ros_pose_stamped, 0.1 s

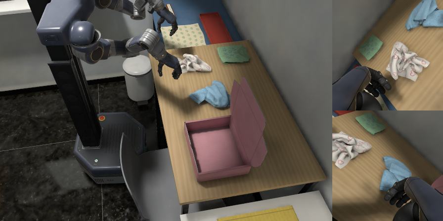R 417 -172 1032, -16 -3 -99, 97 17 -17, 47, tips 15 16 124, 21 78 126, 4 77 126, -12 78 121, -28 80 109. L 419 158 1031, -17 3 -99, -97 18 17, 47, tips 15 -16 124, 21 -78 125, 4 -78 125, -13 -78 121, -28 -80 109. Base. Camera 390 -1180 1996, 1 63 -78, 100 -3 -1
right_pose: {position: {x: 0.4173, y: -0.1716, z: 1.0322}, orientation: {x: -0.641, y: -0.763, z: 0.063, w: 0.055}}
right_gripper: {position: 0.0469}
right_thumb: {thumb_x: 0.0147, thumb_y: 0.0157, thumb_z: 0.1244}
right_index: {index_x: 0.0206, index_y: 0.0777, index_z: 0.1256}
right_middle: {middle_x: 0.0038, middle_y: 0.0775, middle_z: 0.1256}
right_ring: {ring_x: -0.0123, ring_y: 0.0785, ring_z: 0.1213}
right_little: {little_x: -0.0278, little_y: 0.0804, little_z: 0.1091}
left_pose: {position: {x: 0.4186, y: 0.1577, z: 1.0314}, orientation: {x: 0.638, y: -0.765, z: -0.066, w: 0.056}}
left_gripper: {position: 0.0465}
left_thumb: {thumb_x: 0.0152, thumb_y: -0.0163, thumb_z: 0.1240}
left_index: {index_x: 0.0211, index_y: -0.0777, index_z: 0.1252}
left_middle: {middle_x: 0.0037, middle_y: -0.0779, middle_z: 0.1250}
left_ring: {ring_x: -0.0126, ring_y: -0.0784, ring_z: 0.1214}
left_little: {little_x: -0.0276, little_y: -0.0802, little_z: 0.1091}
base: {forward: 0.0000, left: 0.0000, turn_left: 0.000}

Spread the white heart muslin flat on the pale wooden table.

right_pose: {position: {x: 0.4148, y: -0.1725, z: 1.0332}, orientation: {x: -0.641, y: -0.763, z: 0.062, w: 0.055}}
right_gripper: {position: 0.0471}
right_thumb: {thumb_x: 0.0147, thumb_y: 0.0154, thumb_z: 0.1245}
right_index: {index_x: 0.0205, index_y: 0.0779, index_z: 0.1256}
right_middle: {middle_x: 0.0038, middle_y: 0.0776, middle_z: 0.1256}
right_ring: {ring_x: -0.0123, ring_y: 0.0786, ring_z: 0.1213}
right_little: {little_x: -0.0278, little_y: 0.0808, little_z: 0.1090}
left_pose: {position: {x: 0.4158, y: 0.1568, z: 1.0326}, orientation: {x: 0.638, y: -0.765, z: -0.066, w: 0.055}}
left_gripper: {position: 0.0468}
left_thumb: {thumb_x: 0.0153, thumb_y: -0.0160, thumb_z: 0.1241}
left_index: {index_x: 0.0211, index_y: -0.0777, index_z: 0.1257}
left_middle: {middle_x: 0.0037, middle_y: -0.0781, middle_z: 0.1250}
left_ring: {ring_x: -0.0126, ring_y: -0.0779, ring_z: 0.1214}
left_little: {little_x: -0.0277, little_y: -0.0798, little_z: 0.1091}
base: {forward: 0.0017, left: 0.0008, turn_left: -0.001}
